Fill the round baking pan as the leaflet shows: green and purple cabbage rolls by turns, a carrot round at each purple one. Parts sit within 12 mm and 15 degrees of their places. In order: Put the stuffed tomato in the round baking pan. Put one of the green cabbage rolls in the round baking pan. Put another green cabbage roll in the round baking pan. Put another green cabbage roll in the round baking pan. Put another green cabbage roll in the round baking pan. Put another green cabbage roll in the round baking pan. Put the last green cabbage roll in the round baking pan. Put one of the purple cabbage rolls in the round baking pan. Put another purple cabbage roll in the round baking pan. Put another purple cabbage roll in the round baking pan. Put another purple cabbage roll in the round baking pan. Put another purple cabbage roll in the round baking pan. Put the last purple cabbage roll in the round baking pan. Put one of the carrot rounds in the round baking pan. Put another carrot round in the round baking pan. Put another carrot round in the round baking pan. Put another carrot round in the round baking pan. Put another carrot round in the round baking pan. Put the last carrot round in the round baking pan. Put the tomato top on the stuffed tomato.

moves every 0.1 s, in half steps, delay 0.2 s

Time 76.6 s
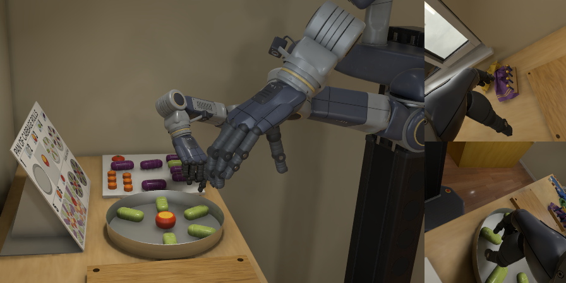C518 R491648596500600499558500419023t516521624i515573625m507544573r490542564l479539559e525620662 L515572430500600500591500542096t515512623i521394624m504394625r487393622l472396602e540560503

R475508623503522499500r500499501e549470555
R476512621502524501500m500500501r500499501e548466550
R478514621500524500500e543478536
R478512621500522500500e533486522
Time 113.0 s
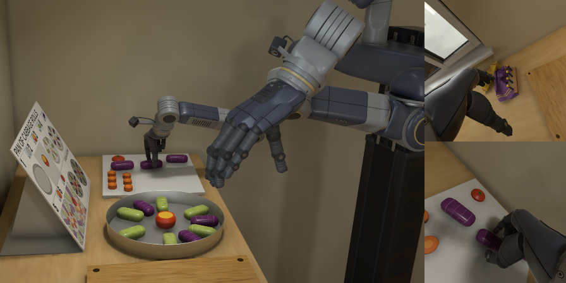C518 R454661656500600500459500591025t514519624i515575626m506543574r490540566l478539559e536628662 L515573430500600500591500542096t515512623i521394624m504394625r487393622l472396602e540560503

R502500501
R502498501
hold
Rt501503501i500494500
Rt501504501
Rt500504500i500493499
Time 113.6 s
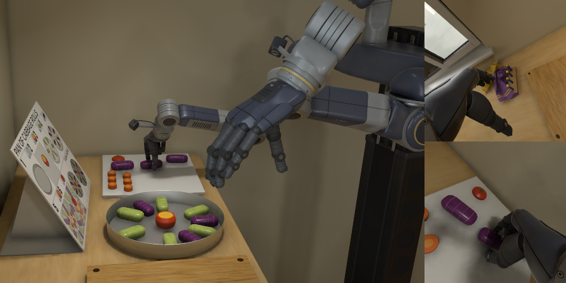C518 R454662656500600500459500591025t514519624i515575626m507543574r490540566l478539559e537628662 L515573430500600500591500542096t515512623i521394624m504394625r487393622l472396602e540560503

Rt500505500i500493500
Rt500505500i500499500
Rt500502500i500498500
Rt500505499i501494498m500500498r500500499l501500499
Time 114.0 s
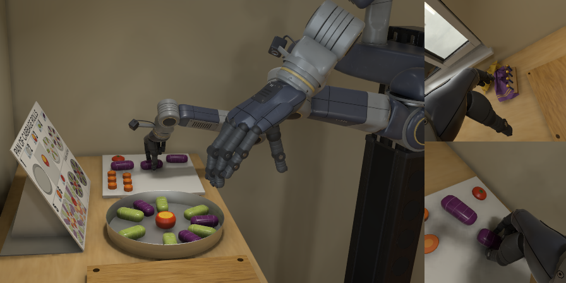C518 R454662656500600500459500591018t515523625i515568626m507543574r490540566l478539559e537628662 L515573430500600500591500542096t515512623i521394624m504394625r487393622l472396602e540560503

Rt501509498i502489497m500500497r500500497l501500497
Rt501510498i502488497m500500497
R503488499t501512497i501488497m500500497r500500497
R503476499m500500497r500500497l501501498
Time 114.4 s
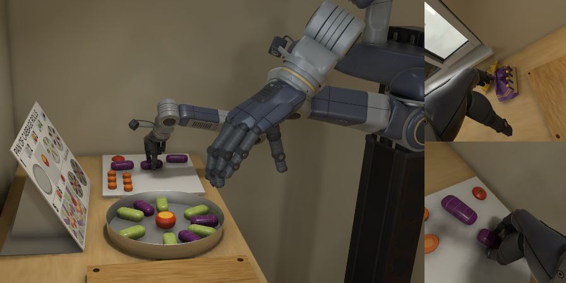C518 R454662656500600500459500591016t515524624i516567625m507544572r490540564l479539557e537628662 L515573430500600500591500542096t515512623i521394624m504394625r487393622l472396602e540560503

R502458501t501512497m500500497l501501498e485482512
R503440499m500500497r500500497l500501498e480474514
R503420499e472466514
R504406495t500510498m500500497r500501497l500500498e466460514
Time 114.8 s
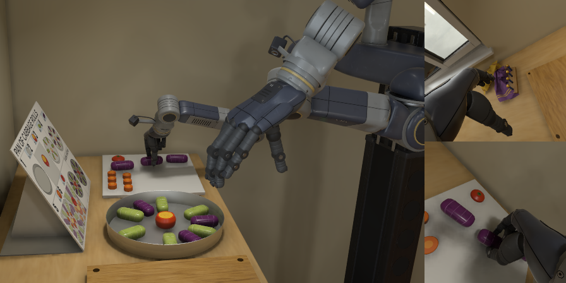C518 R454655656500600500459500591013t515526624i515565625m507544569r490540561l479540555e534625664 L515573430500600500591500542096t515512623i521394624m504394625r487393622l472396602e540560503

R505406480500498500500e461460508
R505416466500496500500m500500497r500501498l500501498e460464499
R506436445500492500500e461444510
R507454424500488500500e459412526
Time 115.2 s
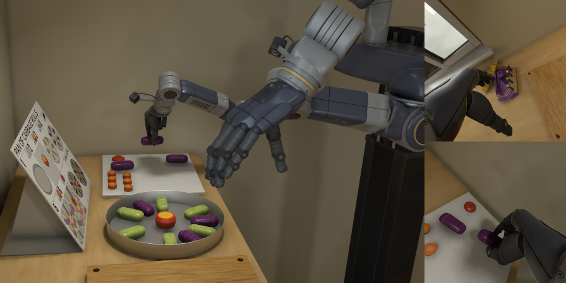C518 R455634652500600500458500591012t515527624i515565625m507544565r490541558l479540552e526616666 L515572430500600500591500542096t515512623i521394624m504394625r487393622l472396602e540560503

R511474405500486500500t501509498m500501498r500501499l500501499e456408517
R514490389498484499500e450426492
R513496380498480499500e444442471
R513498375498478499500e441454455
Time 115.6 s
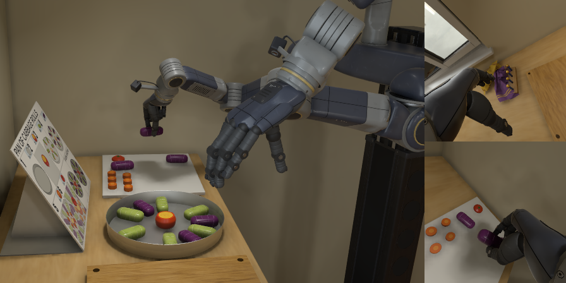C518 R456627635499600501450499587012t515527624i515565625m507544563r490542557l478542551e517599668 L515572430500600500591500542096t515512623i521394624m504394625r487393622l472396602e540560503

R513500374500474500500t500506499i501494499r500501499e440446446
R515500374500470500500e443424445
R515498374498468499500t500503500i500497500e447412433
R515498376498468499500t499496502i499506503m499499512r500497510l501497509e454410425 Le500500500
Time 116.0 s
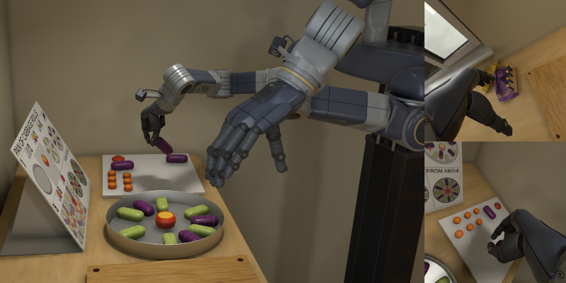C518 R459628607499600501435499576000t516536622i517555623m507545562r490543556l478542551e504585657 L515573430500600500591500542096t515512623i521394624m504394625r487393622l472396602e540560503

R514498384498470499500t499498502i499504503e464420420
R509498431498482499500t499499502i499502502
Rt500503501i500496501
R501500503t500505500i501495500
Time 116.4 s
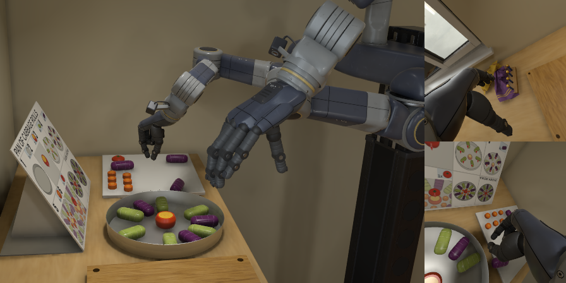C518 R462627582499600501419499559001t515535624i516558625m506543573r490540565l479539559e496570642 L515573430500600500591500542096t515512623i521394624m504394625r487393622l472396602e540560503

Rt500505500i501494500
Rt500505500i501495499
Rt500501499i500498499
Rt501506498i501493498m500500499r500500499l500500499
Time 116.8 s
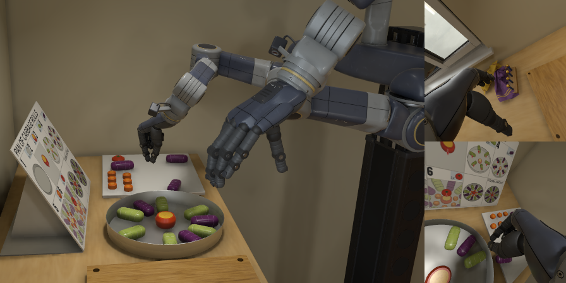C518 R462628581500600500419500559000t515540625i517553626m506544574r490540566l479539560e496570642 L515572430500600500591500542096t515512623i521394624m504394625r487393622l472396602e540560503

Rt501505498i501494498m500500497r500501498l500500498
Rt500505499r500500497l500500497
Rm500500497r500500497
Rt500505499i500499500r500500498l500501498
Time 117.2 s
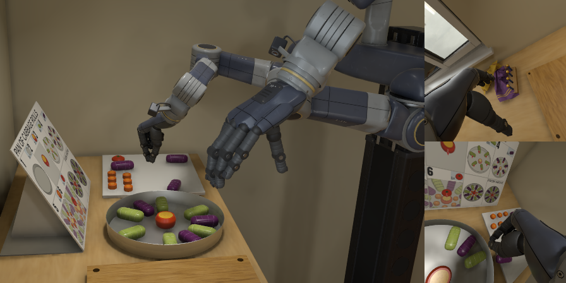C518 R462628581500600500419500559000t515540624i517550625m506544572r490540564l479539558e496570643 L515573430500600500591500542096t515512623i521394624m504394625r487393622l472396602e540560503

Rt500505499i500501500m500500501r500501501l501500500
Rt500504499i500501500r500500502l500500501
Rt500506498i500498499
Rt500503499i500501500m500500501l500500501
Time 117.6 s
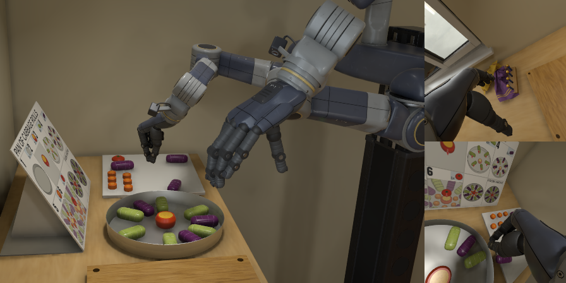C518 R462628581500600500419500559000t515539625i517551625m506544571r490541563l479539557e496570643 L515573430500600500591500542096t515512623i521394624m504394625r487393622l472396602e540560503

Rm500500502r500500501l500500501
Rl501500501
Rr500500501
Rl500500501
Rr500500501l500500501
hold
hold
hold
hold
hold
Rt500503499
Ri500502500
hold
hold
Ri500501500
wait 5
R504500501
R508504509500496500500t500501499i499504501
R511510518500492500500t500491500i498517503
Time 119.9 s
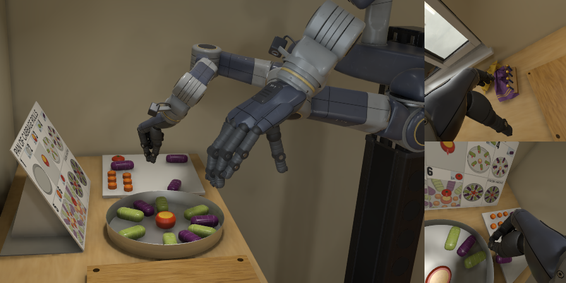C518 R462628581500600500419500559000t514539625i517550625m506544574r490540566l479539559e496570643 L515573430500600500591500542096t515512623i521394624m504394625r487393622l472396602e540560503

R518520536500486500500t500481500i498523502m500500501
R526532553500478500500t500480500i498523500
R536544574500470500500i499515498e553510588
R543554586500464500500i499507498e575508603
